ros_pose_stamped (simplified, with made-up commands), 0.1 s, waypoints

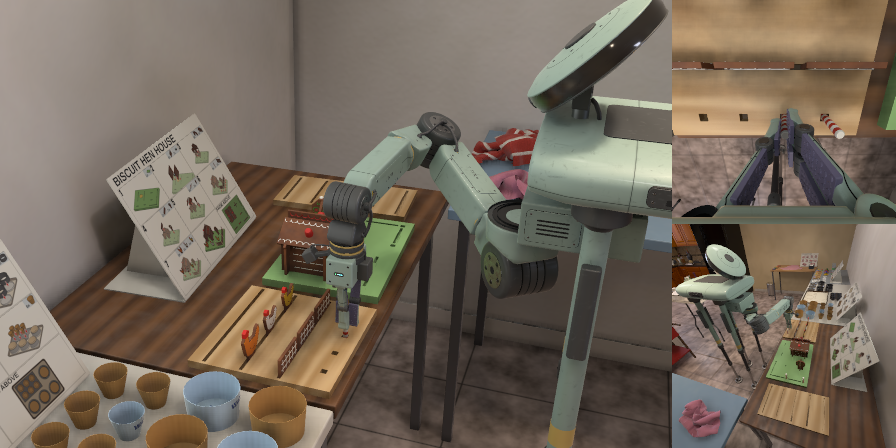R 528 105 56, 0 0 -100, -1 -100 0, 6. Base. Camera 116 1370 926, 29 -85 -45, -95 -33 1
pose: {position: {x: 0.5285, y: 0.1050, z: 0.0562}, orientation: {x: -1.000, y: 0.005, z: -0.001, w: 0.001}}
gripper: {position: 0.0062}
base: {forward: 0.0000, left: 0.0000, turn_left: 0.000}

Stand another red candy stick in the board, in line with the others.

pose: {position: {x: 0.5291, y: 0.1015, z: 0.0875}, orientation: {x: -1.000, y: 0.005, z: 0.002, w: -0.001}}
gripper: {position: 0.0049}
